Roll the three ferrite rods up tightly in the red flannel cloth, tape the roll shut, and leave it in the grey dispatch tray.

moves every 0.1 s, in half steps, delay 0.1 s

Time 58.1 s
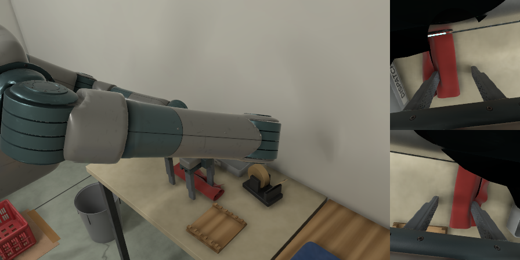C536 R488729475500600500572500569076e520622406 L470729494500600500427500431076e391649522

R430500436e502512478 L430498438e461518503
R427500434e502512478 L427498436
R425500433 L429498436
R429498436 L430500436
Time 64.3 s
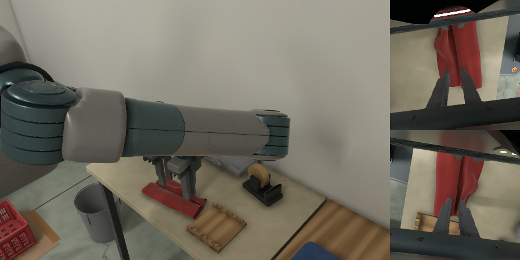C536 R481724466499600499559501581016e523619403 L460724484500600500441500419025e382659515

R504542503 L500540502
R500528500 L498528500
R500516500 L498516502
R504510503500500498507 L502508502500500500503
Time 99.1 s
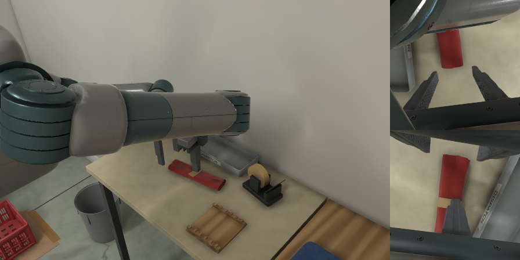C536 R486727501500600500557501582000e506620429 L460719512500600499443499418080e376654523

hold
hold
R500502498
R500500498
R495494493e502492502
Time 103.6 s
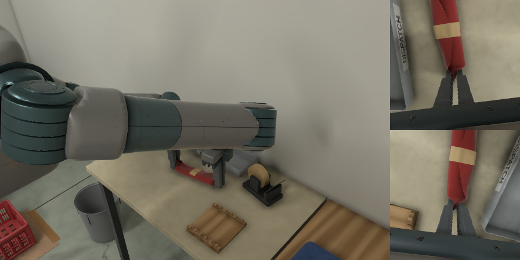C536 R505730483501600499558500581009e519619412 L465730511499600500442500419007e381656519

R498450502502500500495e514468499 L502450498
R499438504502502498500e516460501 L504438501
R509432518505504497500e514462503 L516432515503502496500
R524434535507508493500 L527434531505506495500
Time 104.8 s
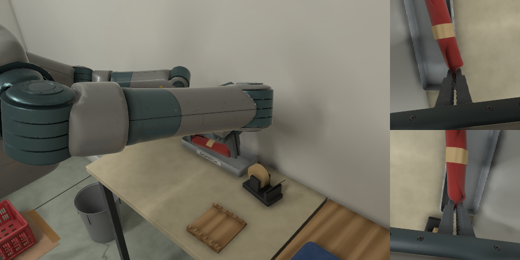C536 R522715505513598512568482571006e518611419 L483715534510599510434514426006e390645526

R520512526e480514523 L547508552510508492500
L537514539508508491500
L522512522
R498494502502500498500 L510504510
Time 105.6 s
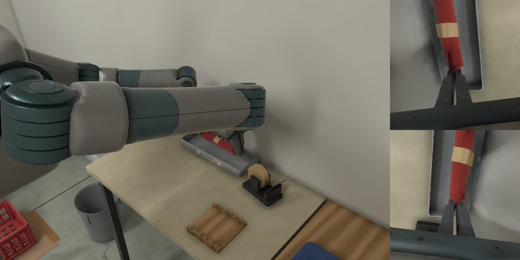C536 R525717509516598515569478569006e515612423 L491717544515598515431522431006e396642525

R489528494 L494528489
R487546494502500500500 L492544488
R489550494 L494548489
R491544496 L498542491
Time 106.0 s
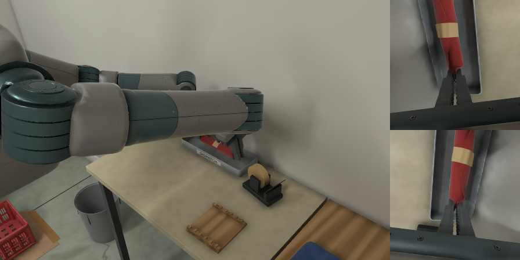C536 R524723509516598515569478569006e513615423 L490723543515598516431522431006e396644524

R492534499502500500518 L499534494500500498518
R496516501
R496506499502500500535 L498506498500500498521
R499498496 L496498497
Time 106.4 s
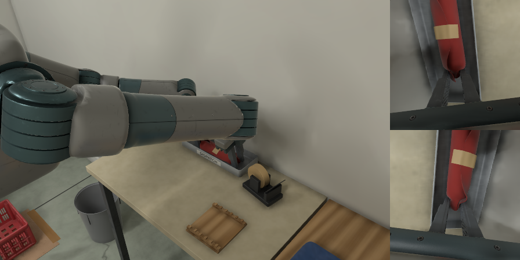C536 R523728509516597516569478569044e511620424 L490728542516597516431522431044e396646521

R497496495 L496496497
R495478493 L493478495
R492456488 L489454492
R486426479e538448481 L480426486
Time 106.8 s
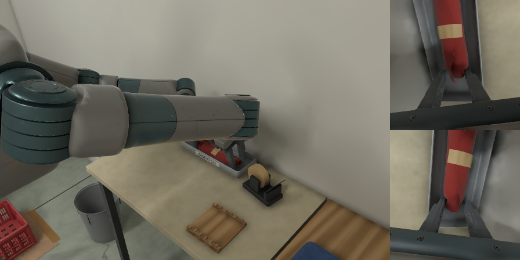C536 R523727508516597516569478569044e511619423 L490727542516598515431522431044e395646522

R478410467e546436470 L469410480
R471406448e551438455 L448408474
R466414429e552444440 L429414468
R462426411 L411426463500500502500
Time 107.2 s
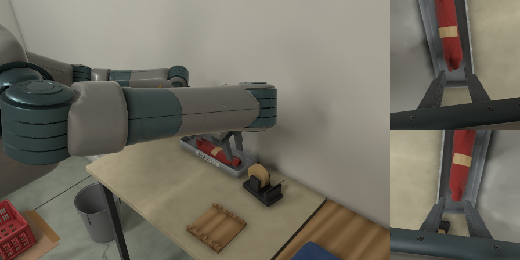C536 R519712502516597517569477568044e520609417 L484712538517597516431523431044e389644527

R459436403 L402436459
R459446401 L401446461e425496531
R462452408 L407452464e432494528
R468460421 L422462471e445492522
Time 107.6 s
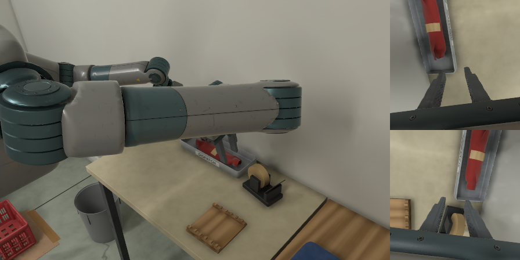C536 R513701486516597517569477568044e528601404 L468701532517597516431523431044e375644533

R475468438 L437470476
R485480463 L462482485
hold
R497498493 L494498497
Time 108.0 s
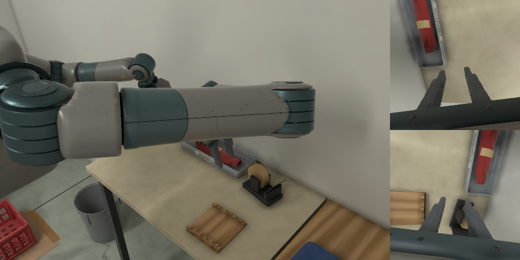C536 R509696477516597517569477568044e532598395 L458696528516597516431523431044e365643536

hold
hold
hold
hold
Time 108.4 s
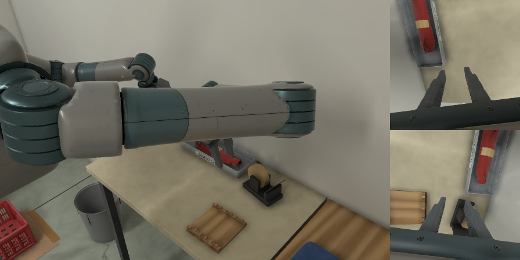C536 R509696477516597516569477568044e532598395 L458696528516598516431522431044e365643536

hold
hold
hold
hold
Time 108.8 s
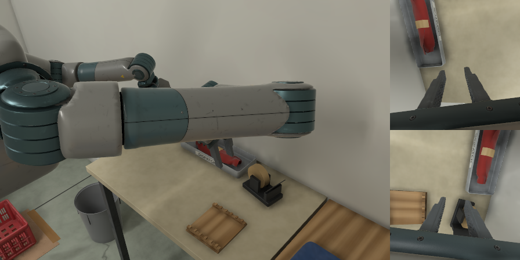C536 R509696477516597516569478568044e532598395 L458696528516598516431522431044e366643536

hold
hold
hold
hold
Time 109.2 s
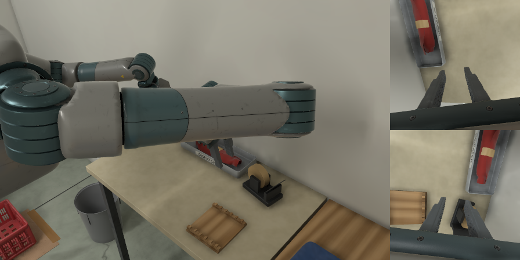C536 R509696477516597516569478568044e532598395 L458696528516598516431522431044e366643536

done
